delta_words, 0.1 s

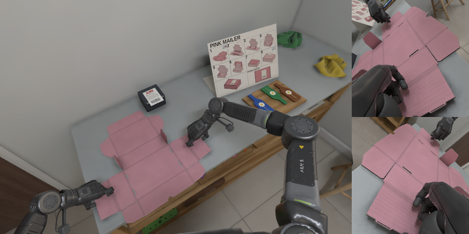R 40 800 466, -6 100 0, -86 -5 -50, 32, tips 17 14 108, 16 77 108, 6 44 74, -10 40 66, -21 39 59. L -364 800 215, 2 100 6, -83 5 -56, 32, tips 17 -14 108, 16 -78 107, 6 -44 74, -10 -40 66, -21 -39 60. Base. Camera 1561, -6 78 62, 100 8 0

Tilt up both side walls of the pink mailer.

R left 7 up 17 near 4 tipaway 2 tipleft 2 close 4t499504498i500500499m500500500r500500500l500500500 L right 7 up 16 away 4 tipaway 2 tipleft 1 close 15t499495498i500501500m500500500r500499500l501500499 B500500500
